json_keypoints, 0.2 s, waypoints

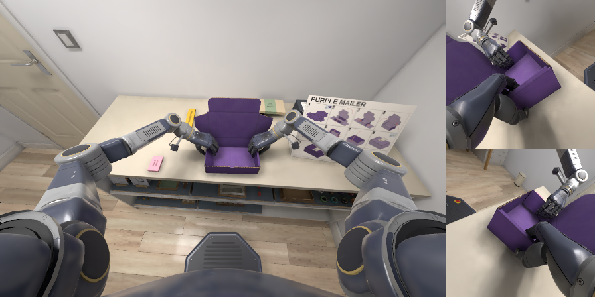R 524 -169 28, -2 9 -100, -17 98 10, 3, tips 18 44 121, 22 63 126, 5 61 126, -12 58 121, -27 60 109. L 528 73 31, -1 -16 -99, 7 98 -16, 33, tips 15 -26 124, 21 -74 125, 4 -73 125, -13 -72 122, -28 -73 109. Base. Head 0 54. Camera 108 -1 653, 59 0 -81, 0 -100 0
{"right": {"points": [526.8, -180.6, 147.8, 526.0, -180.5, 27.3, 522.1, -158.2, 29.5], "thumb": [18.1, 44.3, 120.9], "index": [21.7, 63.2, 126.3], "middle": [4.6, 60.8, 125.9], "ring": [-11.8, 58.1, 121.1], "little": [-26.9, 59.5, 108.8]}, "left": {"points": [529.9, 91.8, 149.3, 530.1, 98.5, 26.6, 526.2, 46.7, 35.1], "thumb": [15.4, -26.0, 123.6], "index": [20.5, -74.0, 125.3], "middle": [4.0, -73.4, 124.9], "ring": [-12.6, -71.7, 121.7], "little": [-27.5, -72.8, 109.2]}, "base": [0.0, 0.0, 0.000], "head": [0.000, 0.941]}

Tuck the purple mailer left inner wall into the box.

{"right": {"points": [526.8, -180.0, 147.9, 525.8, -179.3, 27.5, 522.3, -158.9, 29.4], "thumb": [19.2, 67.2, 108.8], "index": [20.0, 45.0, 119.8], "middle": [4.6, 55.2, 123.5], "ring": [-11.5, 56.2, 120.5], "little": [-27.5, 59.9, 108.5]}, "left": {"points": [529.0, 94.0, 143.6, 528.8, 98.9, 21.6, 525.5, 54.6, 28.1], "thumb": [15.4, -30.5, 122.6], "index": [20.5, -68.9, 124.2], "middle": [4.1, -69.4, 124.4], "ring": [-12.6, -70.7, 121.6], "little": [-27.5, -70.3, 109.2]}, "base": [-0.2, 0.0, -0.001], "head": [0.001, 0.939]}
